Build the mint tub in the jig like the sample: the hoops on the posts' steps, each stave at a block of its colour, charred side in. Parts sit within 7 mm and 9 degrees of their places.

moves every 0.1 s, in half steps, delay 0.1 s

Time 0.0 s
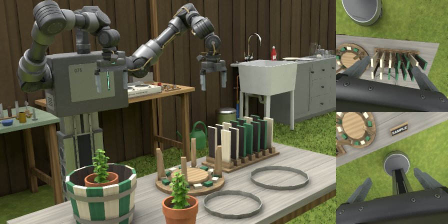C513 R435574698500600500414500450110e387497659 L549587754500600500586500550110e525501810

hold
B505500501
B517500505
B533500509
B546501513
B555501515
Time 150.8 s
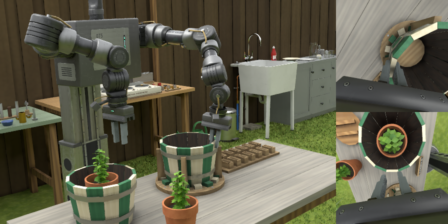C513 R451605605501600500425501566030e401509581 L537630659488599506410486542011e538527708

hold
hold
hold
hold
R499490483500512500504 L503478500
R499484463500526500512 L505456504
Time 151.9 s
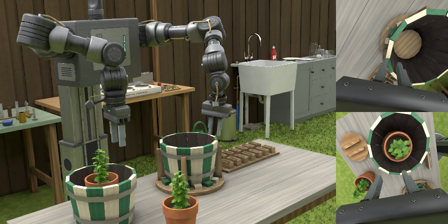C513 R451602589501600500455500589052e395508580 L539618669490599505410488542024e546516718

R499498380500582500509 L514466610
R498502381500582500500 L511470610499500496500
R495504381498582501510 L511472610499500496500
R498508381498582501500 L512472612498500494500
R498512386497578500507 L512472609499500496500
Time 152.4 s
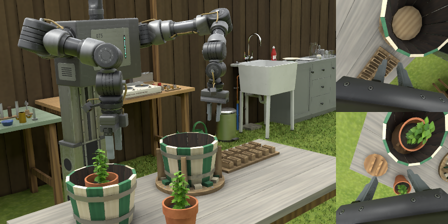C513 R451601560500600501523499597081e397512580 L542610696494600503410494543027e557508745

R500520394497574500500 L514472610499500496500
R499528406498564501500e594542524 L512474612499500496503e511496617
R500534434498544501500 L512480609499500496500e507504625
R503532460497524500500 L512484599498500497500
R502524483497510500500 L509494581498500497500
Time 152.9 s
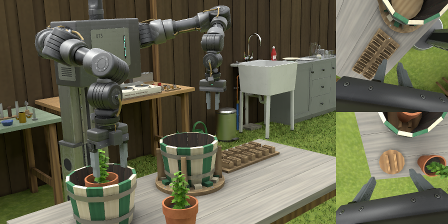C513 R451607536500600501572499570088e416521585 L544604722498600501410498543027e560505773

R501512494498504501503 L504502555
L501506527
hold
L500502500502500499500
hold
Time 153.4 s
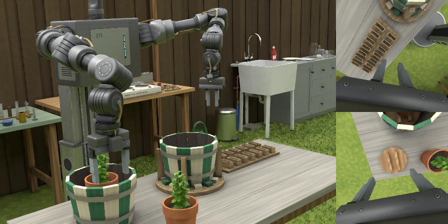C513 R451610534500600500575500566091e420525587 L545604735500600499410500543030e559507787

hold
R498498501
hold
hold
hold
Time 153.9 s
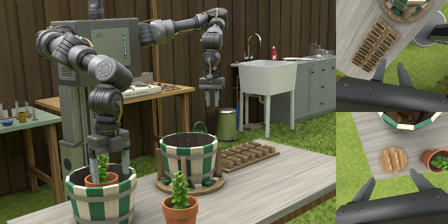C513 R451610534499600500575500566091e420525587 L545604735501600500410501543030e559507787

R500502500 L500502497
R500510500e496510498 L500510500e502506499
R500522500e496522498 L500522500e500520500
R500536500e496536498 L498536501e501534502
R500544500e497546500 L500546500e500548500
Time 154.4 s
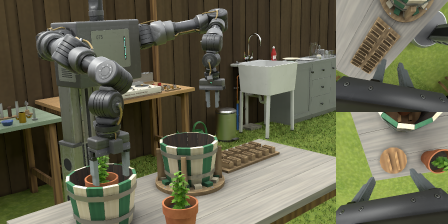C513 R451612534499600500575500566091e420527586 L545606735501600500410501543030e559509786

R500556500e500556500 L500556500e502556499
R500566500e501564502 L500564500e502562499
R500562500e503562500 L500562500e502560499
R500554500e500554500 L500554500e500552500
R500550500e500552500 L500550500e500550500
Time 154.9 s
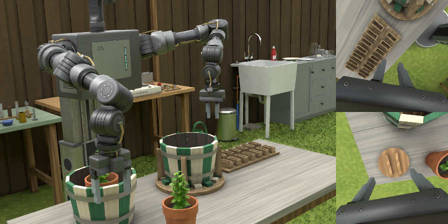C513 R451626534499600500575500566091e420540587 L545620735500600500410500543030e560522786

R500550500e499552498 L500550500e500550500
R500548500e499550498 L500548500e500550500
R500550500e497550500 L500550500e500552500
R500552500e499552498 L500552500e500552500
R500552500e500552500 L500552500e500552500
